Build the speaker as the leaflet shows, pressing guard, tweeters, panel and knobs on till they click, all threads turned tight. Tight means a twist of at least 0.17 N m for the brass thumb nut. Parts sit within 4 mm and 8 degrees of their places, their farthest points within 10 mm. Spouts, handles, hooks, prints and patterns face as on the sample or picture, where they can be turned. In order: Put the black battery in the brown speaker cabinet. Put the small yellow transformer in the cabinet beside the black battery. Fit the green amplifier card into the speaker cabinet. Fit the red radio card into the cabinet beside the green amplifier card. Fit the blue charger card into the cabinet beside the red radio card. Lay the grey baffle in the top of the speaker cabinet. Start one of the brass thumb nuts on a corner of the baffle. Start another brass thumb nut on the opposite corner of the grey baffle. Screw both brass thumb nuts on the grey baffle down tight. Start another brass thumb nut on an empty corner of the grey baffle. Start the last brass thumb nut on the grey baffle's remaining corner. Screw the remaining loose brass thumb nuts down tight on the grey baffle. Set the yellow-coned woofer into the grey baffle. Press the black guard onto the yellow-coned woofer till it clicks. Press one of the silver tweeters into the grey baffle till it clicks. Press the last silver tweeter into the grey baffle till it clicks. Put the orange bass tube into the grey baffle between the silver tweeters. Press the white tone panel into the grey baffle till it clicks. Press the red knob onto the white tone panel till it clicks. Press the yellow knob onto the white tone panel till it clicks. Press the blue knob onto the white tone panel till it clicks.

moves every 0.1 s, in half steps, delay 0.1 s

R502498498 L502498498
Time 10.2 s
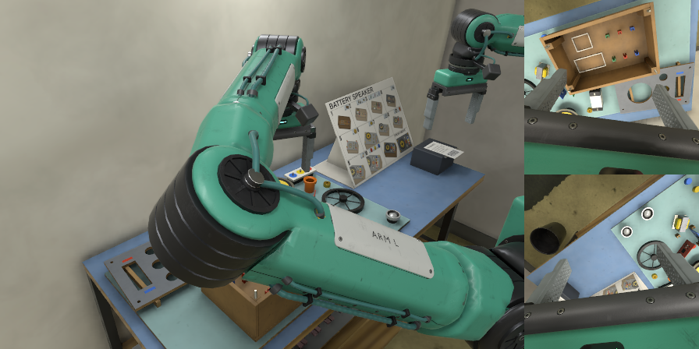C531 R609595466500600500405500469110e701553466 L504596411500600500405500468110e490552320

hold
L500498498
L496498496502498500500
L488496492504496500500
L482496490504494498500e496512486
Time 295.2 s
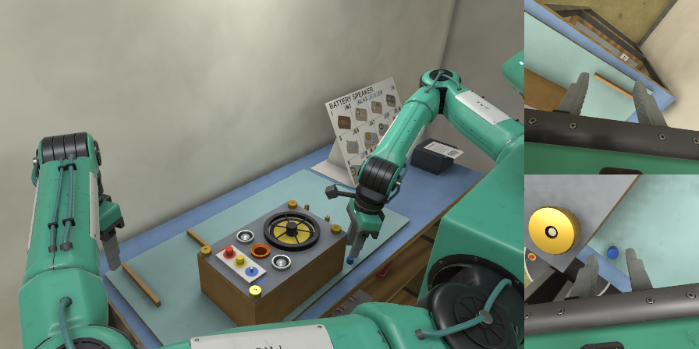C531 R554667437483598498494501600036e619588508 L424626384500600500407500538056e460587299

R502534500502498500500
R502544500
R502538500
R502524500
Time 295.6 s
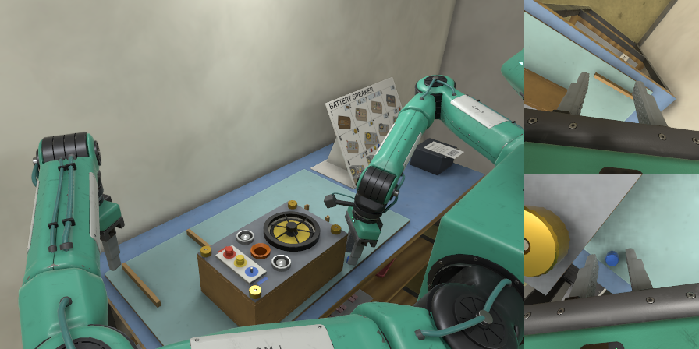C531 R554675437483599499493500600036e617593508 L424627384500600500407500538056e460587299

R502510500
hold
hold
R502498500500500500464
hold
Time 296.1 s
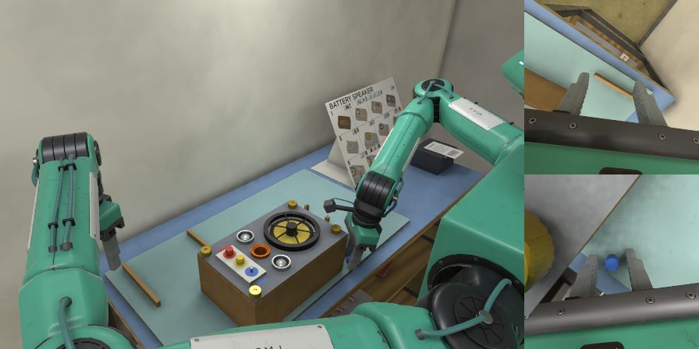C531 R554677437483599499493500600036e616594508 L424626384500600500407500538056e460587299

hold
hold
R502494500
R502480500
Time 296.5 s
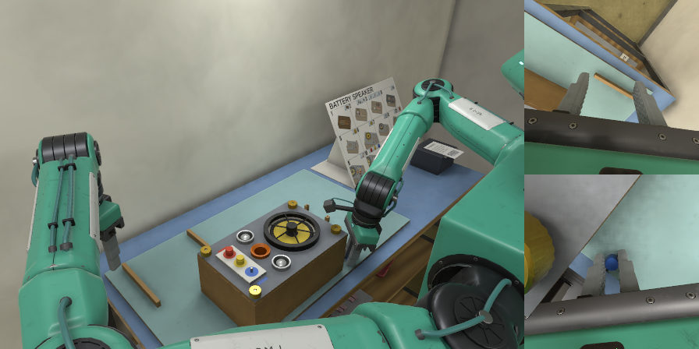C531 R554677437483599499493500600016e616594508 L424626384500600500407500538056e460587299

R504462500e506470498
R504432500e514452498
R502408498e518444496
R502394498e524436494
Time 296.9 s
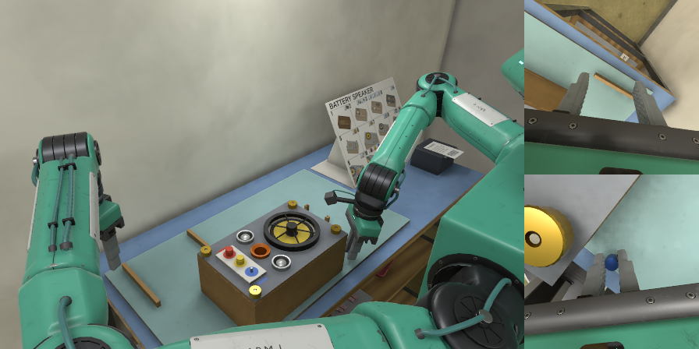C531 R554666437483598499493500600016e619585508 L424627384500600500407500538056e460587299

R500394498e522440492
R492404494500504500500e508448488
R480420486500506500500e488454484
R456436470500506500500e454460474
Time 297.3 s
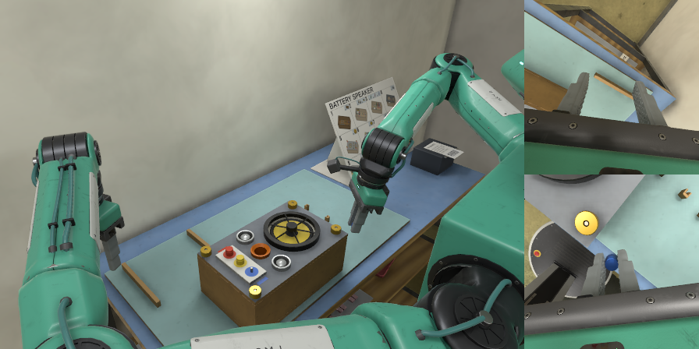C531 R552645436483599499494500600016e621573505 L424626384500600500407500538056e460587299

R432450454500506500500e422466461
R418464443500506500500e406474453
R414474441500506500500e404482449
R412482441500506502500e408488447
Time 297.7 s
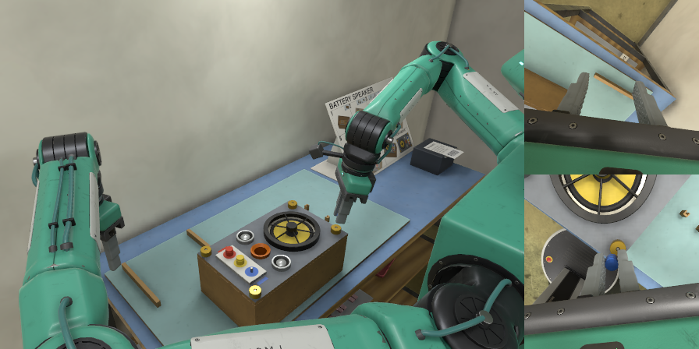C531 R537636426484599500499500600016e602567495 L424627384500600500407500538056e460587299

R414486443500506502500e412494443
R414492441500504502500e414500439
R412496441500504502500e418506437
R412500441498506502500e422510435
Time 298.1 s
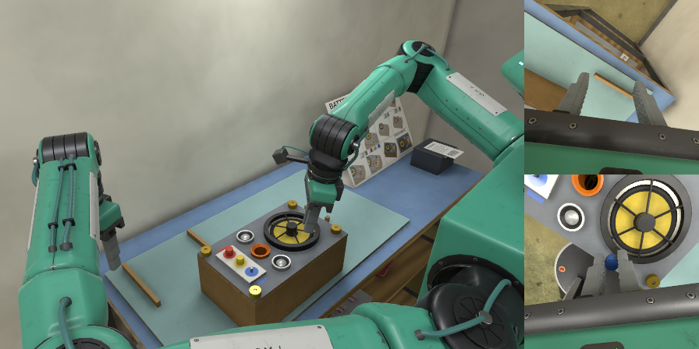C531 R518634414484599501502500600016e584566482 L424626384500600500407500538056e460587299

R412504439498506502500
R414512441500506502500
R420518445500506502500
R442522462500506502500
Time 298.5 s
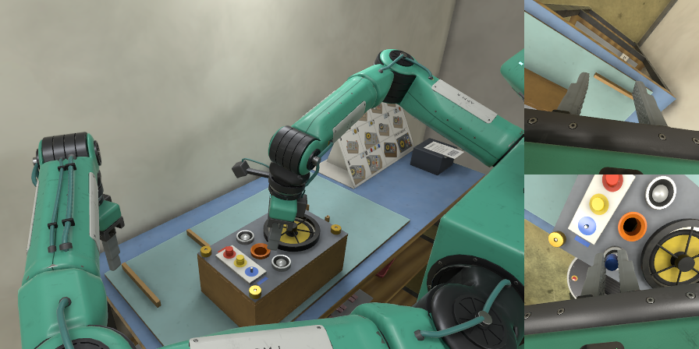C531 R499635401484599501507500600016e569569467 L424626384500600500407500538056e460587299

R468520478500506502500
R488512492
hold
hold
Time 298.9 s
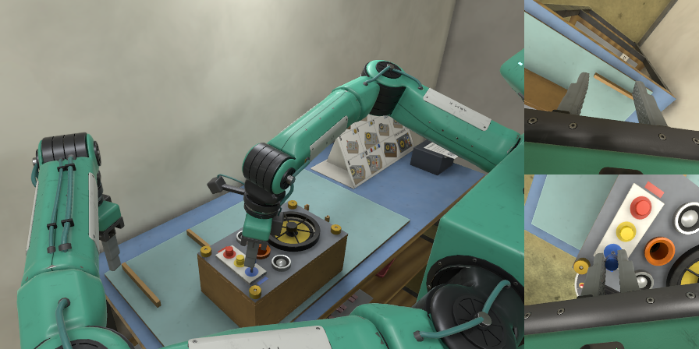C531 R492639396483599502510500599016e565571463 L424626384500600500407500538056e460587299

hold
R502508502
R502516502
R504518500
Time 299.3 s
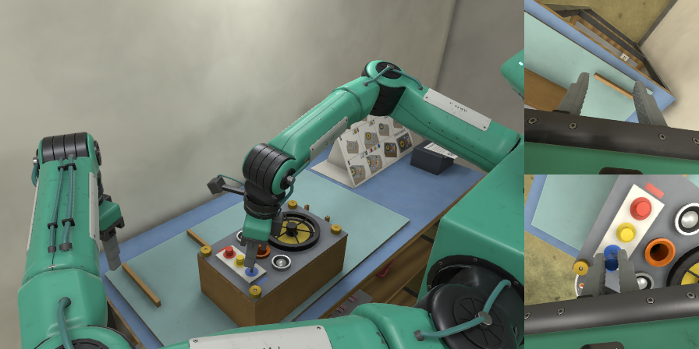C531 R492640397483599502510500599016e565572463 L424626384500600500407500538056e460587299

R504516500
R502516500
R502514500
hold
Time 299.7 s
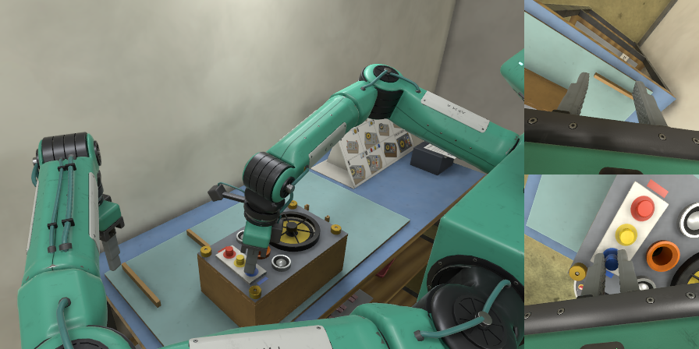C531 R492644397483599501510500599016e564574463 L424626384500600500407500538056e460587299

hold
hold
R502506500
R502516500
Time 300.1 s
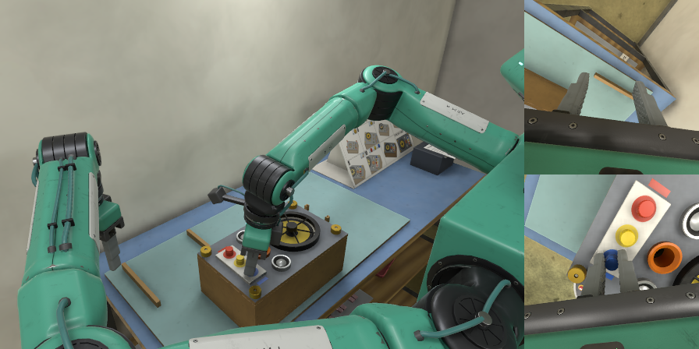C531 R492645397483599501510500599016e564574463 L424626384500600500407500538056e460587299

R502522500
R500534500
R500542500
R500546500
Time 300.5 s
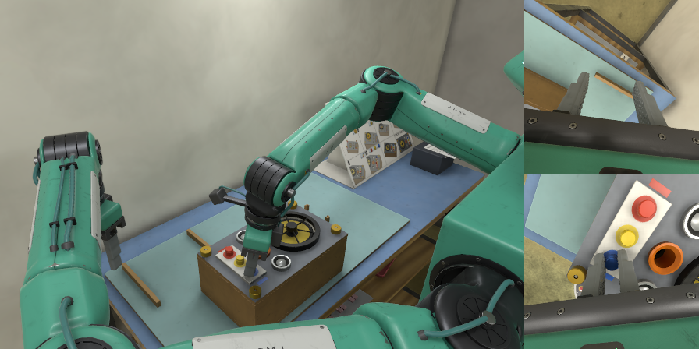C531 R492645397482598501510500599016e564574463 L424626384499600500407499538056e460587299

R500536502
R500522502
R502510500
R502498500
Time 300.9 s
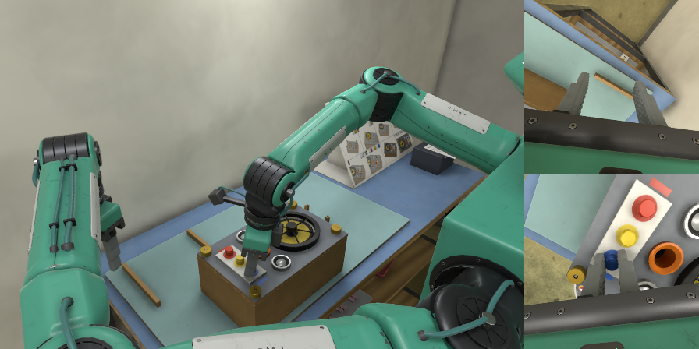C531 R492645397483599501510500599016e564575463 L424627384500600500407500538056e460587300

R504496500
hold
hold
R502494500
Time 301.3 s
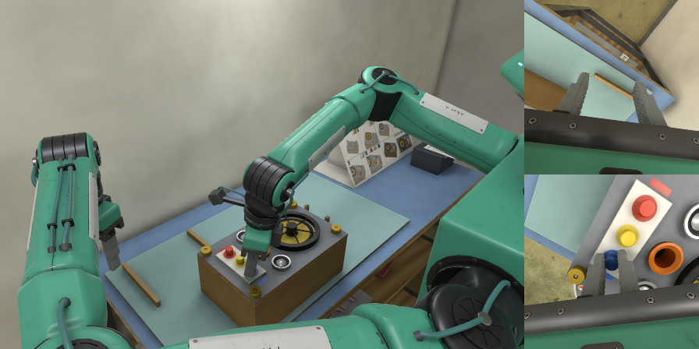C531 R492645397483599501510500599016e564574463 L424626384500600500407500538056e460587299

R502494500500500500510
hold
hold
R504500500
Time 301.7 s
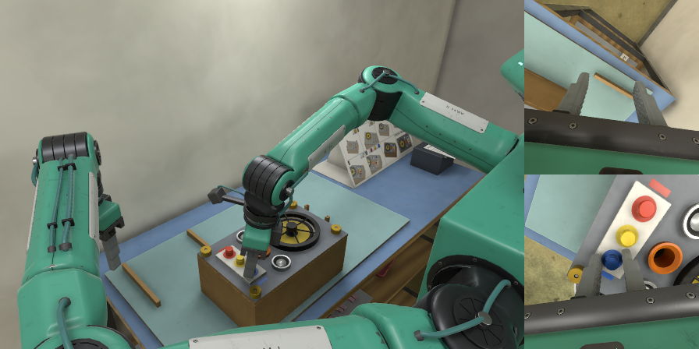C531 R492645397483599501510500599026e564574463 L424626384500600500407500538056e460587299

R504498500
R504486500
R504472500
R504458500500500496500
R506448500500500490500
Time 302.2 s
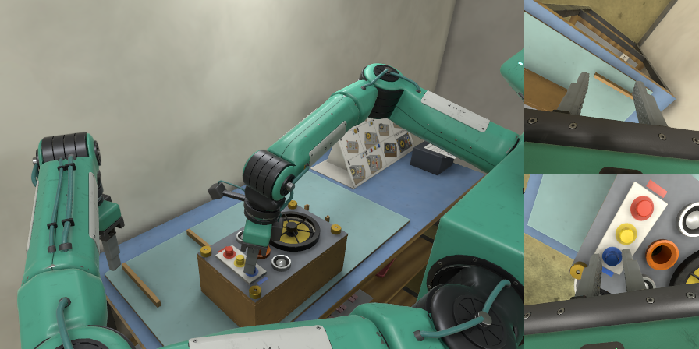C531 R492640397484599501510500599026e565572463 L424626384500600500407500538056e460587299

R506428500498500488500
R506412500498500488500
R506406500498500488500
R506412498500500488540
